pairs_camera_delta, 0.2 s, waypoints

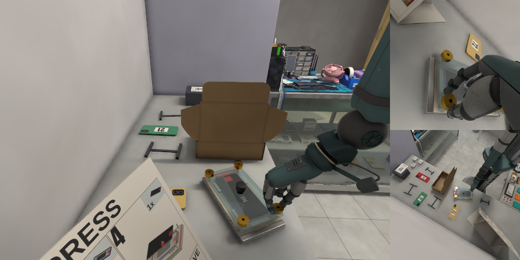R 195 178 506, -1 87 49, -99 -8 13, 2, tips 4 35 125, 26 60 125, 7 45 70. Base. Camera 452, 1 -87 -49

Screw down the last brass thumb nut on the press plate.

position x=+0 y=+0 z=+0 rotation rx=-0.1 ry=+0.0 rz=+0.0 grip=-2 thumb thumb_x=+14 thumb_y=+10 thumb_z=-4 index index_x=-7 index_y=-10 index_z=-5 middle middle_x=+0 middle_y=+0 middle_z=+0 | base forward=+0 left=+0 turn_left=+0.0
